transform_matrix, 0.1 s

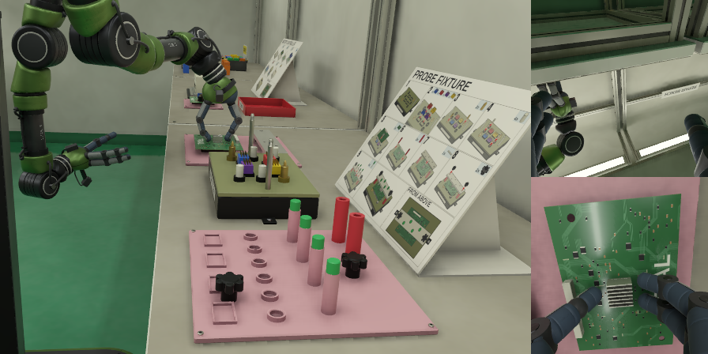R 418 242 34, 0 0 -100, -100 -1 0, 35, tips 0 -26 146, 12 26 146, -12 26 147. L 147 365 -28, 91 27 31, -32 94 13, 126, tips 0 75 145, 12 -74 147, -12 -74 147. Base. Camera 312 -1118 325, 17 95 -28, 99 -16 6
right matrix: 0.007 -1.000 -0.004 0.418 -1.000 -0.007 -0.002 0.242 0.002 0.004 -1.000 0.034; gripper: 0.035; thumb: 0.000 -0.026 0.146; index: 0.012 0.026 0.146; middle: -0.012 0.026 0.147
left matrix: 0.249 -0.325 0.912 0.147 0.222 0.936 0.273 0.365 -0.943 0.134 0.306 -0.028; gripper: 0.126; thumb: 0.000 0.075 0.145; index: 0.012 -0.074 0.147; middle: -0.012 -0.074 0.147
base: 0.000 0.000 0.000

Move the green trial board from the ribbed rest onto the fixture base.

right matrix: 0.007 -1.000 -0.004 0.418 -1.000 -0.007 -0.001 0.242 0.001 0.004 -1.000 0.034; gripper: 0.017; thumb: 0.000 -0.015 0.146; index: 0.012 0.016 0.146; middle: -0.012 0.015 0.147
